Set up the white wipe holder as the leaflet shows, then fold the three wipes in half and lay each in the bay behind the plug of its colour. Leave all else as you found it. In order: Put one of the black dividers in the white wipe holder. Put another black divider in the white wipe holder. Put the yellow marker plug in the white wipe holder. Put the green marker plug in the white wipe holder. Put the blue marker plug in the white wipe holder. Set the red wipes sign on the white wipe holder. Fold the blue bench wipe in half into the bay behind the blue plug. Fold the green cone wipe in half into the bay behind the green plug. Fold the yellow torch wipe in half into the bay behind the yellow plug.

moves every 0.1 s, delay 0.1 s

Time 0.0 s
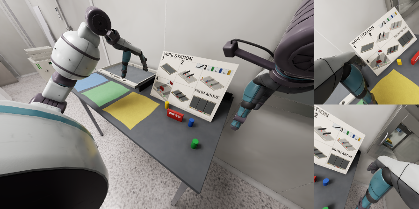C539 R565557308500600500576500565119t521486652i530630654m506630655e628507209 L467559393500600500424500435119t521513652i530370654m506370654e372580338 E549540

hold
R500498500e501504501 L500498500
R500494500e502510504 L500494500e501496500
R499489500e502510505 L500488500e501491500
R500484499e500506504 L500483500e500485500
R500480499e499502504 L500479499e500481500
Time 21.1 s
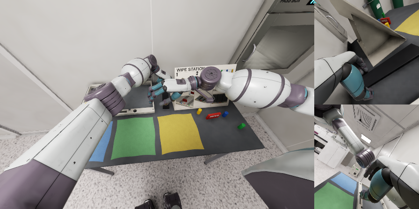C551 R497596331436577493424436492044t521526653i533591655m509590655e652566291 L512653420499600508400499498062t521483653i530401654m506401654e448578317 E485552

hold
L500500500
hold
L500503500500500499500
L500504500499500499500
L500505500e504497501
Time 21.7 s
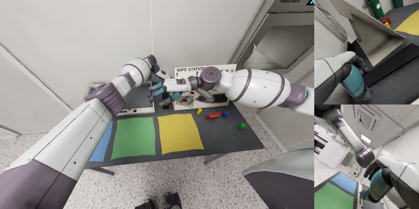C551 R497596331436577493424436492044t521526653i533591655m509590655e652566291 L512654419500600508400500498062t521483653i530401654m506401654e449578317 E485552

R500500500 L500504500e501496501
L499505500e500497501
L500504500e502498500
L500505500e503499500
L500504501e503498500
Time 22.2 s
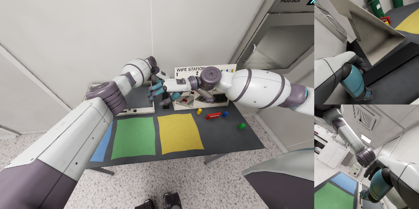C551 R497596331436577493424436492044t521526653i533591655m509590655e652566291 L512657419500600507400500498062t521484653i530401654m506401654e450576318 E485552

L500500500e499502500
Le498503499
hold
hold
hold
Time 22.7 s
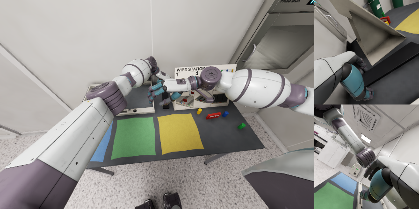C551 R497596331436577493424436492044t521526653i533591655m509590655e652566291 L512657419500600507400500498062t522484653i530401654m506401654e450577318 E485552

hold
L500501501t500496500i500503500m500503500
L500502501t500494500i500505500m500505500
hold
Li500505500m500499500
Lt500496500i500505500
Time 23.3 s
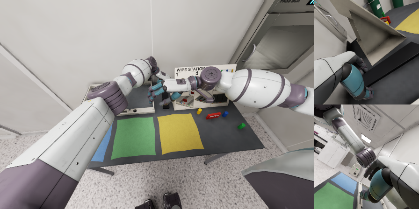C551 R497596331436577493424436492044t521526653i533591655m509590655e652566292 L512657420500600507400500498056t521481653i530403654m506405654e451576318 E485552

Lt500496500
Lt500496500i500505500
Lt500496500i500505500
Lt500495500i500505500
Li500501500
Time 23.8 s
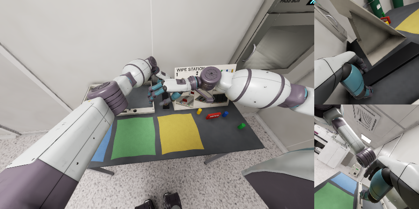C551 R497596331436577493424436492044t521526653i533591655m509590655e652566292 L513656420500600507400500498052t521477653i530406655m506402654e451576318 E485552

Lt500496500
Lt500496500
Lt500496500
Lt500496500
Lt500495500i500501500
hold
Lt500494500
hold
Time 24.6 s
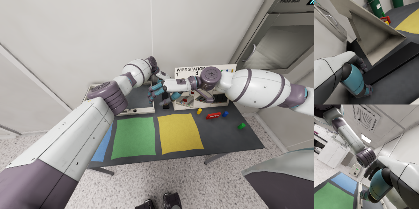C551 R497596331436577493424436492044t521526653i533591655m509590655e652566292 L512656420500600507400500498049t522472654i530405655m506402654e451576318 E485552

Lt500494499
Lt500498499
L501502500t500489498i500507499m500503500
Lt501481496i500513498m500506499
Lt502473493i500517497m500508498
Li500517497
Li500518496m500507498
L500501500
R496501501 L500497500
R491501502 L499491499e486496501
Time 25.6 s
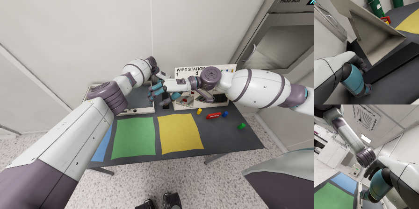C551 R496596331436577493424436492044t521526653i533591655m509590655e651567292 L512656419500600507400500498044t521470653i530406654m506404654e450576318 E485552

R485500504 L495482497e473492501
R480500505 L489475495e465490500
R479500505 L484468491500500499500e457490499
R479501505 L481468486500500497500e451493495
R480499505 L477474480499499493500e443502488
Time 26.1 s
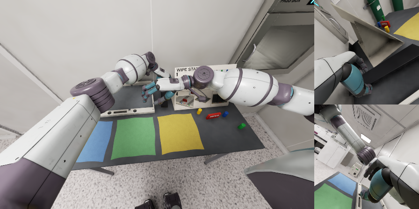C551 R489597333436577492424436492044t521526653i533591655m509590655e646570298 L509646417500600508400500498044t521470653i530406654m506405654e435573318 E485552

R480500505 L474481473499498488500e437513481
R480501505 L471487469499498486500
R479499506 L469486469499498485500
R480500505 L470486470499498485500
R481500504 L471485471499498485500t504476493i499518497m500507499
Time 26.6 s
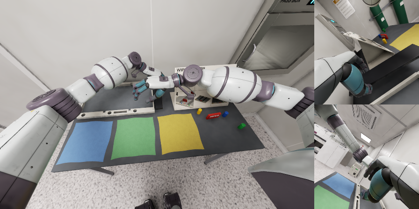C551 R476597336436577492424436492044t521526653i533591655m509590655e636575309 L494635402521597509403522494044t521470653i530406654m506405654e397581303 E485552

R486500504 L471484471500499485500
R491500503 L471485471501499486500
R495500501 L471486470501499486500
L471486470501500486500
L470488470501500486500
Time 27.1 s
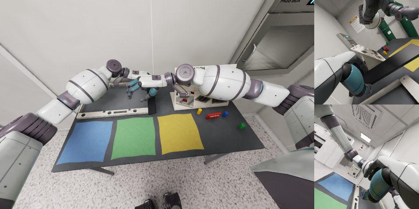C551 R471597338436577492424436492044t521526653i533591655m509590655e632576312 L480626386545589512411546493044t522470653i530405655m506405654e377593282 E485552

L470489471501500487500e476517462
L469489472500500488500e478513464
L469487473500500488500e481511465
L469487474500500488500e483511465
L469487475500500489500e484510466
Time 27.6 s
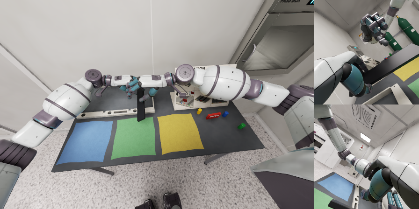C551 R471597338436577493424436492044t521526653i533591655m509590655e632576312 L464618371563576514424565493044t522470653i530406655m506405654e365600261 E485552

L472489476500500490500e487509469
L477490479500500491500e490507473
L484493485500500493500e494505481
L491497491500500495500e497504488
L496498497
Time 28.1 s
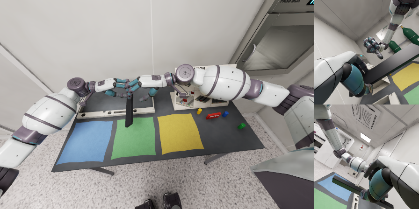C551 R471597338436577493424436492044t521526653i533591655m509590655e632576312 L452613360574566516434575493044t522470653i530406655m506405654e360603249 E485552

hold
L500500500499500500500
hold
R500501499t500503500i500498500m500498500
R497505497501500501500t500504500
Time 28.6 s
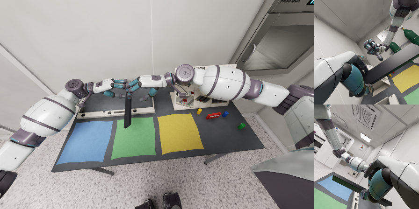C551 R471597338436577493424436492043t521526653i533590655m509590655e632576312 L451612359575564516436577493044t522470653i530406655m506405654e360604248 E485552

R493510496502499502500t501511498i500494499m500495498e496506502
R490514495502499502500t500501500i500499500m500499500e493510502
R488516495503499502500i500499500m500499500e491514501
R486518495
R486518496501499500500 L500501500
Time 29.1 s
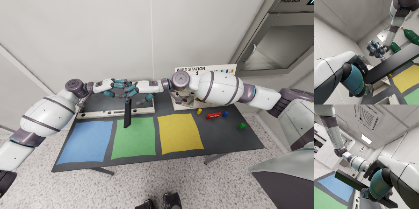C551 R465604335434575495426434488037t521530653i533587655m509587654e628582313 L451612359575564516436576493044t522470653i530406655m506405654e360604248 E485552

R487515498
R489513499
R492510499
R495506499
hold
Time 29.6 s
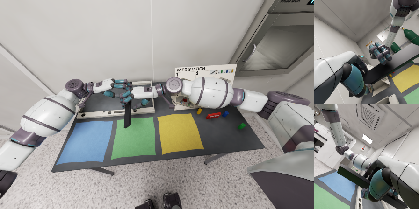C551 R460610334434575494426434487037t521529653i533587655m509587654e623586314 L451612359575564516436576493044t522470653i530406655m506405654e360604248 E485552

R500501500
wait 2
Rt500501500i500498500m500499500
Rt500504500i500495500m500495500
hold
Rt500504500i500495500m500495500
Rt500504500i500495500m500495500
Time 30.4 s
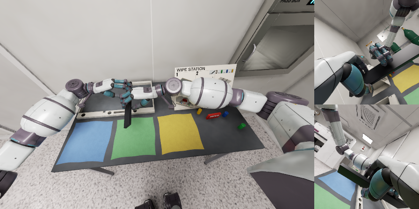C551 R459611335434575494426434487031t521532653i533583655m509583654e623586314 L451612359575564516436577493044t522470653i530406655m506405654e360604248 E485552

Ri500495500m500495500
Rt500503500i500495500m500495500
Rt500504500i500495500m500495500
Rt500504500i500495500m500495500
Rt500504500i500495500m500495500
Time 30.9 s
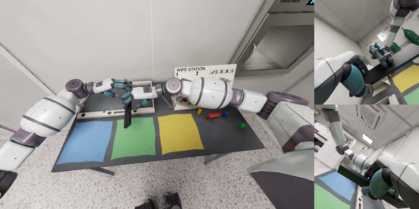C551 R460611335434575494426434487017t522538653i533575655m509576654e623586314 L451612359575564516436577493044t522470653i530406655m506405654e360604248 E485552

Rt500504500i500494500m500495500
Rt500504500i500494500m500499500
Rt500501500i500499500m500499500
Rt500508498i499497498m499496498
Rt501515495i499494496m499493496
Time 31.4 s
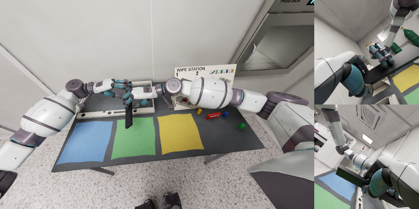C551 R459611335434575494426434487012t522540654i534571655m509573655e623586314 L451612359575564516436576493044t521470653i530406655m506405654e360604248 E485552

Rt502519493i498491496m499491495
Rt502517494
Rt502517494i498490497m500491496
Rt502517495
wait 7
Lt501488498i500509499m500503500
Lt500499500i500501500m500501500
Lt500501500i500499500m500499500
hold
Lt500500499i500499500m500499500
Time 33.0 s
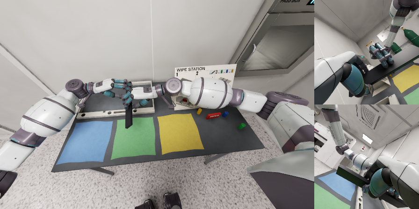C551 R459611335434575494426434487009t522542653i534570654m510571654e623586314 L451612359575564516436577493048t521472653i530404655m506404654e360604248 E485552

Li500499500m500498500
Lt500505500i500495500m500494500
Lt500514500i500492499m500491500
Lt500517500i500490499m500489500
Lt500513500i500493500
Lt500506500i500497500m500496500
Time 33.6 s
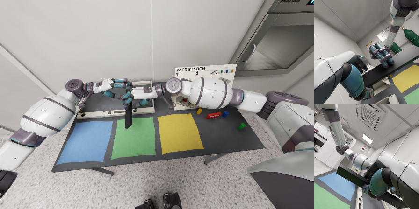C551 R459611334434575494426434487009t522542653i534570654m510571654e623586314 L451612359575564516436577493074t521488653i530394654m506392654e360604248 E485552

Li500501500m500500501
Li500502500m500502500
Lm500503500
L499499500m500503500
L497497499
L492494498
L487490497
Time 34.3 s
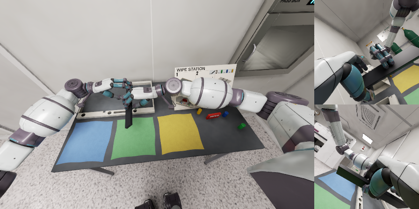C551 R459611334434575494426434487009t522542653i534570654m510571654e623586314 L450611359575564516436576493074t521490653i530395654m506395654e359603247 E485552

L481484496
L475478495
R499500503 L470474494e485483491
R497502508500500497500 L467472493e484481491
R494505515501501494500 L466479489500499502500e483481485
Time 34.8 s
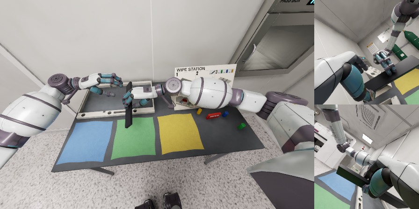C551 R459611336435576494425435487009t522542653i534570654m510571654e622586316 L436599356575564516436577493074t521490653i530395654m506395655e352596243 E485552

R491508523501501491500 L466494483499497506500e480480475
R488510530500501488500e478475528 L463504477497495510500e477476466
R485510537500501485500e471471533 L459507473496493512500e476472460
R483509541500502484500e465472533 L457506472496493512500e477468457
R483512540499502484500e462475530 L457508471496493512500e479467458
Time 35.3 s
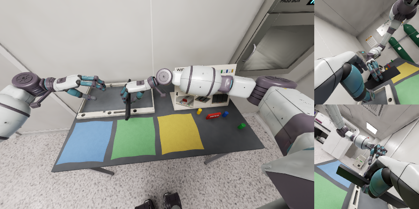C551 R453618353454589495412454489009t522542653i534570654m510571654e609574331 L414600344561577519425563482074t521490653i530395654m506395655e340582224 E485552

R485515540499502484500 L457508472496493513500e482466459
R487520539500502484500 L457508472495493513500e485466461
R488522538500501484500 L457507472494493512500e488466463
R487520539500501483500 L457507472494493512500e491466465
R487517539500501484500 L457507472494493512500e493465467
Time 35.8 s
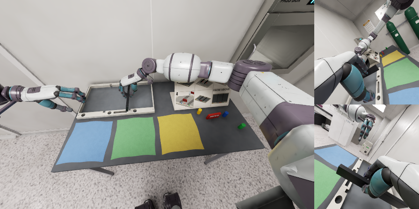C551 R446629375483598494402482492009t522542653i534570654m510571654e585565343 L389604328538591518416542466074t521490653i530395654m506395655e332563203 E485552

R487516536500501486500 L457508473494493512500
R491518526501501490500 L457508473494493512500
R495519513 L458508473493492512500
R500517503 L458507473493492511500
R502510499 L458508473492493511500
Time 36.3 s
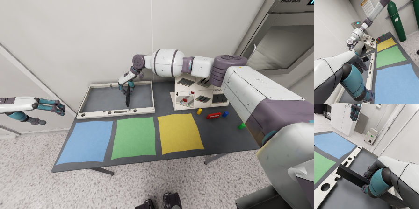C551 R443639386497600493400497493009t522542653i534570654m510571654e570566346 L365609313516598511415519450074t521490653i530395654m506395655e331546188 E485552

R501503499 L461507475493494510500
L467507479494495509500
R499501500 L474506484495496507500
L482504490496497504500
L491501495497498502500
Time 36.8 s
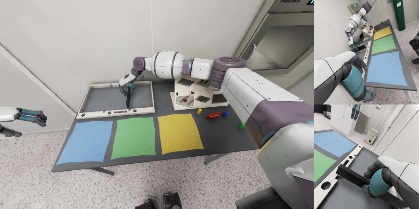C551 R443639386497600494400496493009t522542653i534570654m510571654e571566346 L348613302501600501419502442074t521490653i530395654m506395655e332538181 E485552

L497500498
L499500499500500501500
L500500500
hold
R500500500500500499500
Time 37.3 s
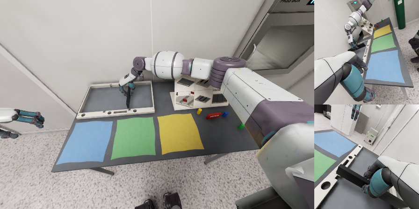C551 R443639386497600494400496493009t522542653i534570654m510571654e570566346 L347613302500600500419500441074t521490653i530395654m506395655e332538181 E485552

R500501499501499498500 L500500500
R499502498501499498500t502518494m499492497
R499504498501499498500
R500505500
R502505501500500500500
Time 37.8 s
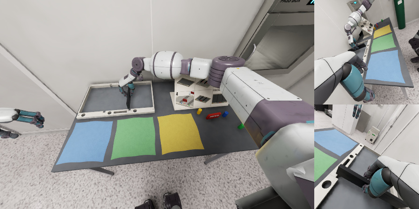C551 R443641386500600495400500491009t522542653i534570654m510571654e569566347 L347613302500600500419500441074t521490653i530395654m506395655e332538181 E485552

R502506501
R501506503e497500500
R499505503
R499504504
R500507502
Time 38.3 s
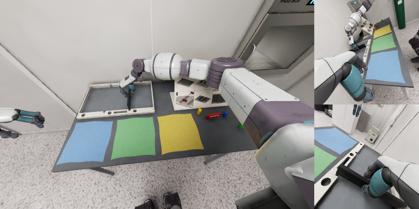C551 R443645387500600495400499491009t522542653i534570654m510572655e568568346 L347613302500600500419500441074t521490653i530395654m506395655e332538181 E485552

R499505501501500500500
R499505500502500500500
R500506499503500500500
R501507499503500501500
R501506499503500501500
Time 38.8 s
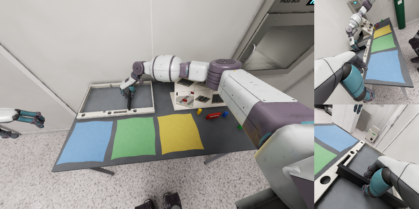C551 R443648387499600498400499491009t522542653i534571655m510571655e568569346 L347613302500600500419500441074t521490653i530395654m506395655e332538181 E485552

R501505499
R500503499
R500503499
hold
hold
R500500500t501509497i499495498m499496498
